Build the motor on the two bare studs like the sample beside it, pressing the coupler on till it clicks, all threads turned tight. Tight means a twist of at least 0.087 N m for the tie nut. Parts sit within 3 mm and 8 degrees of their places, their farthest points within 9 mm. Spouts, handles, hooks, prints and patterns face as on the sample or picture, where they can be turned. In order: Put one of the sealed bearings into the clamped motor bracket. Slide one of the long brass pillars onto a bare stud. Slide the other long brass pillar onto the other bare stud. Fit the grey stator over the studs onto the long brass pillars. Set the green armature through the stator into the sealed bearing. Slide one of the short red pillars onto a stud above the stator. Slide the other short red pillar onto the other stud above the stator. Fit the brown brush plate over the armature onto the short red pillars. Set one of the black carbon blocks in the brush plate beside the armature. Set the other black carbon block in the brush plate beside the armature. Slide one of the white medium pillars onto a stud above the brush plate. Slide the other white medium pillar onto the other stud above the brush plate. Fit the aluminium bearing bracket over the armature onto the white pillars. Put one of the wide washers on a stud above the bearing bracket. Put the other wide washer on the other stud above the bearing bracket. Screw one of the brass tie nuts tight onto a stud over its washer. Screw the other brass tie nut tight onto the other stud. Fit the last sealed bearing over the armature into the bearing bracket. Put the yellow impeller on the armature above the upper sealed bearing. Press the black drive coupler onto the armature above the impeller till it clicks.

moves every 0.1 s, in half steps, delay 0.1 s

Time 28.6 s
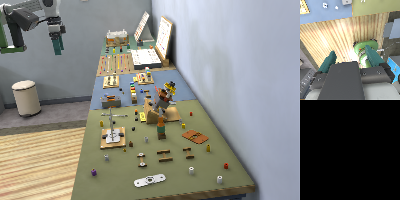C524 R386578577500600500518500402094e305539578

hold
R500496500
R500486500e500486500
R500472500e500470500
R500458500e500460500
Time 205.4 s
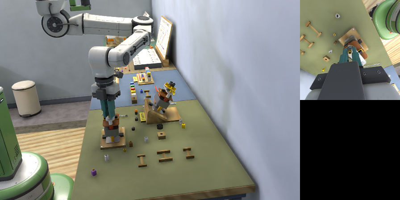C524 R453623488500600500403500525016e488554563

R500498500500392500500
R498500499500392500500e496522500
R498500499500392500500
R500498500500392500500
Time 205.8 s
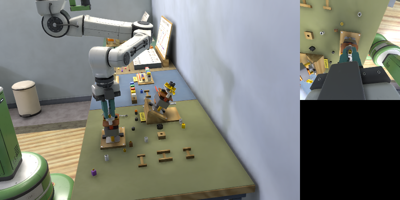C524 R454624488500600500415500448016e488559564

R500500500500392500500e492532504
R500500500500392500500
R500500500500392500500e492528504
R500500500500392500500
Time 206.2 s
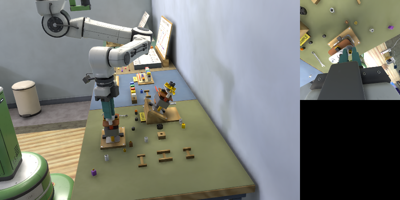C524 R453624488500600500479500402016e486566564

R500500500500392500500
R500500500500398500500e489532502
R500498500500436500500
hold
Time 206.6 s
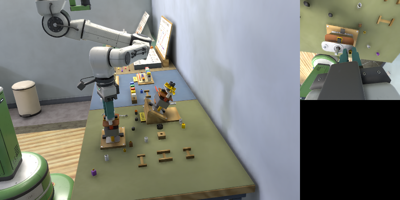C524 R454623488500600500551500414016e484573565

R497500501501496498500
R498500499501500498484
hold
hold
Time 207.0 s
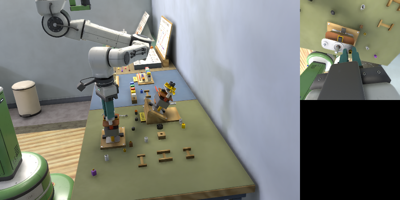C524 R453624488500600500554500416016e483573565

hold
hold
hold
R499498502500506500500
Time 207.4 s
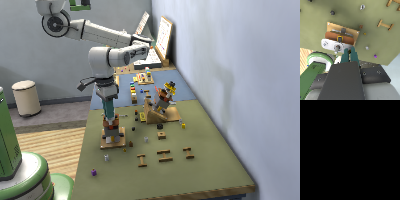C524 R454624488500600500554500416009e483573565

R499498502500544500500
R499498502500586500500e511470500
R500498500500606500500
R500498500500608500500e511462498
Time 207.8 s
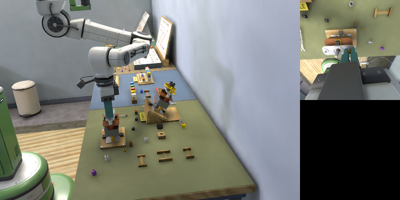C524 R454624488500600500515500401009e484570565

R500498500500608500500
R500498500502608501500
R500498500502608501500e510464495
R500498500500608500500
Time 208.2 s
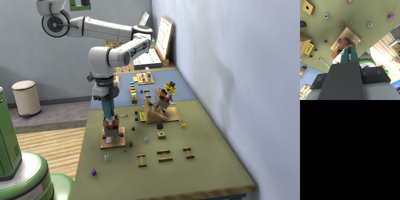C524 R454624488500600500439500420009e486564564

R500498500501608498500
R500498500501608498500e507470494
R500498500500608500500
R500500500500610500500
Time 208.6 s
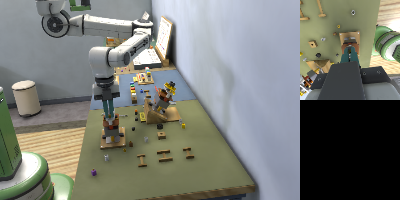C524 R454624488500600500401500488009e488557563

R500498500500610500500e503474492
R500498500501608498500
R500498500501608498500e503470491
R500498500500608500500
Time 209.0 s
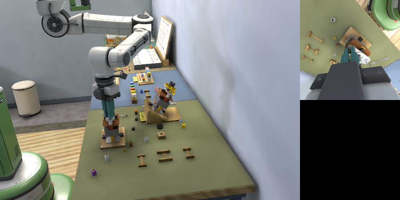C524 R454624488500600500423500564009e489552562

R500498500500608500500
R500500500500608500500e502478494
R500498500500608500500
R499498502501608498500
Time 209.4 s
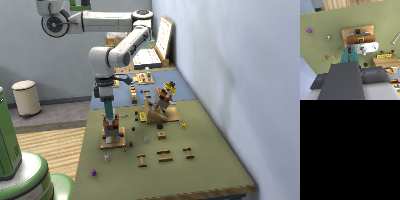C524 R454624488500600500493500600009e489547561

R499498502501608498500e500484494
R499498502500608500500
R499500502502608501500e501478492
R499500502502608501500
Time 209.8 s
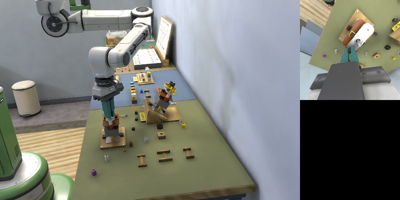C524 R454624488500600499567501575009e489544560

R499498502500610500500
R499498502500602500510e500486496
R499498502503564499507
hold
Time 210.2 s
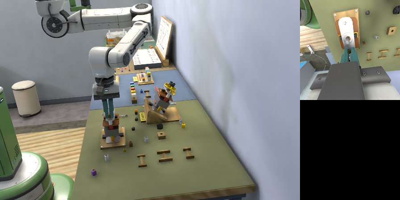C524 R454624488500600500600500509009e489541559

hold
R499498502500500500500
hold
hold
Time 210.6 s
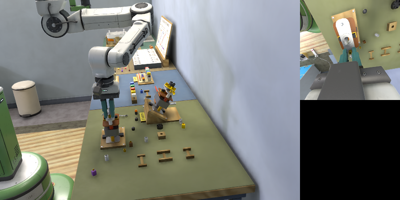C524 R454624489500600500600500505016e489540559

hold
R500500500500454500500
R500500500500410500500e501510503
R500500500500394500500
R500500500500392500500
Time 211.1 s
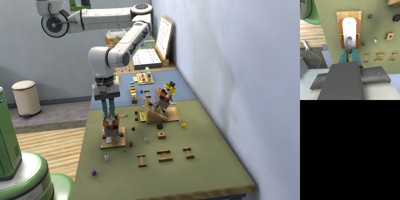C524 R454624489500600500593500536016e489541559

R500500500500390500500e500512504
R500500500498392499500
R498498499498392499500
R500498500500392500500
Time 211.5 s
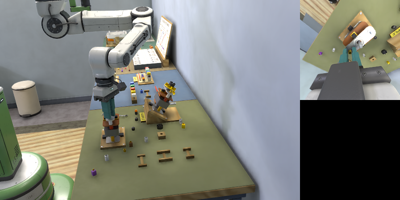C524 R454624489500600500539500592016e489544560

R500500500500392500500e499516504
R500500500500392500500
R498500499500392500500e499518504
R500500500500392500500
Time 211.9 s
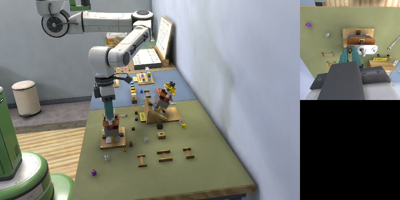C524 R454623489500600500460500592016e489548561

R500500500500392500500e499516504
R500500500500392500500
R500500500500392500500
R500500500500390500500e496526505
